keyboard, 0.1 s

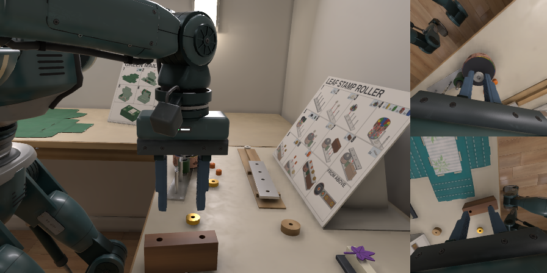R -25 198 364, 0 100 0, -99 0 -10, 40. L -42 250 791, 0 100 -1, 76 0 65, 21. Base. Camera 328, 1 28 96, 100 -3 0

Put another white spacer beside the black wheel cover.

L> d1 f3 w1 x2
